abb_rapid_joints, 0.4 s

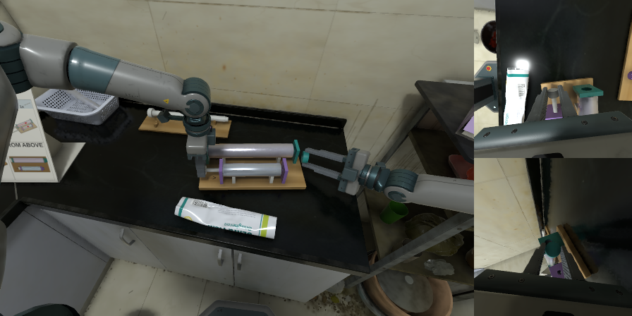R joints 74 61 -111 107 60 16 125, 626 -183 828, 53 80 -26, -50 5 -87, 39. L joints 101 33 -115 113 -89 73 -4, 539 160 834, -1 6 -100, 99 14 0, 26. Torso joints 641. Base. Head 6 49. Camera 133 7 1364, 66 7 -75, 10 -100 0
T_ROB_R: MoveAbsJ [73.8,61.1,-111.3,107.5,59.6,15.8,124.6], vmax, fine, tool0;
T_ROB_R: g_MoveTo 38.8;
T_ROB_L: MoveAbsJ [100.7,32.7,-114.8,113.3,-89.3,72.7,-3.7], vmax, fine, tool0;
T_ROB_L: g_MoveTo 26.4;
Set_torso [641.5];
Set_base [0.0,0.0,0.0];
Set_head [5.7,48.5];

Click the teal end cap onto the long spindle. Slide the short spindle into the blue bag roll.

T_ROB_R: MoveAbsJ [73.8,61.1,-111.4,107.5,59.6,15.9,124.6], vmax, fine, tool0;
T_ROB_R: g_MoveTo 0.3;
T_ROB_L: MoveAbsJ [100.4,31.4,-114.2,112.8,-89.2,72.6,-2.8], vmax, fine, tool0;
T_ROB_L: g_MoveTo 0.0;
